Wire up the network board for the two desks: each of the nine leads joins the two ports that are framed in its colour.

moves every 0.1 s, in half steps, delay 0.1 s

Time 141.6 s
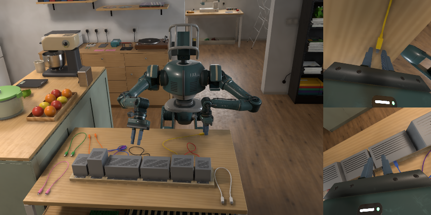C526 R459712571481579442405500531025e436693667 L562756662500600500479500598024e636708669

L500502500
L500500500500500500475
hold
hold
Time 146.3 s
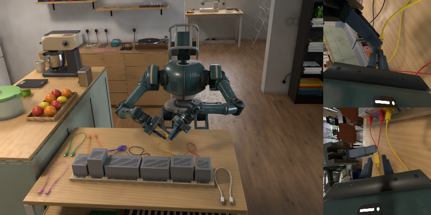C526 R502726610578558475437571469028e427722686 L503728603436571470564570530006e605703652

hold
hold
R500498500500500500472
hold
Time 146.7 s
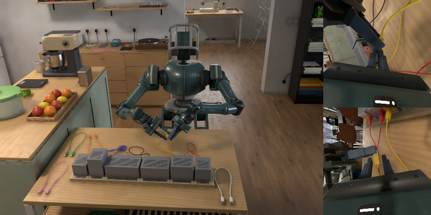C526 R503726610578558475437571469025e427722686 L503728603436571470564570530006e605703652

R500500500
hold
hold
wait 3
L500500500500500502518
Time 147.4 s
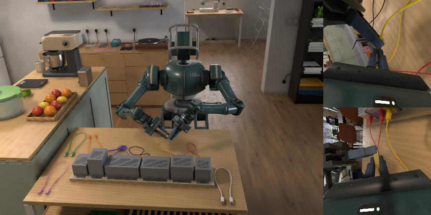C526 R503726610578558475437571469013e427722686 L503728603436571470564570530006e604703652

hold
hold
hold
L502498500
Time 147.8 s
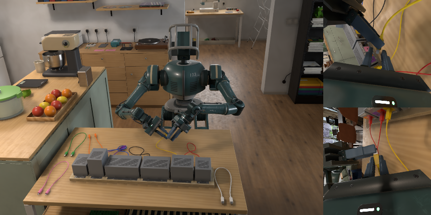C526 R503726610578558475437571469013e427722686 L503728603436571470564571530024e605703652

L506494500
R494500499498502504500 L514488497
R481504494499504508500 L524482494
R461510485498512518500 L531478487496502496500
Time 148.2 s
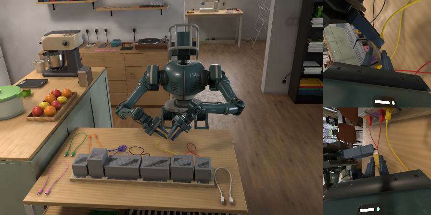C526 R502726609576559474435570469013e427721687 L505726602436571470564571530024e607702652

R436518477497520530500 L532478477491504491500
R411522469494528543500 L527482458482510479500
R393526463492534553500 L519492434469518464500
R382528460493536557500 L511500415458524451500
